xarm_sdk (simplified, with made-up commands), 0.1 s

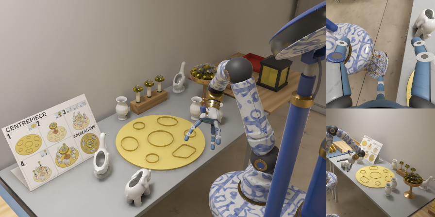R 324 -1 230, -33 67 -66, 81 -16 -56, 142, tips 0 -82 147, 71 41 147, -71 41 147. Base. Camera -315 993 1130, 56 -63 -53, -74 -67 1
arm.set_servo_cartesian([323.6, -1.2, 229.6, -139.6, -29.6, 56.2])
arm.set_gripper_position(850)
arm.move_thumb(0.0, -81.9, 146.6)
arm.move_index(70.8, 40.9, 146.7)
arm.move_middle(-70.7, 40.8, 146.7)
base.move(0.0, 0.0, 0.0)

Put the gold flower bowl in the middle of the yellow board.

arm.set_servo_cartesian([367.2, -15.4, 219.4, -129.9, -26.4, 25.3])
arm.move_thumb(0.0, -81.8, 146.7)
arm.move_index(70.7, 40.8, 146.8)
arm.move_middle(-70.7, 40.8, 146.8)
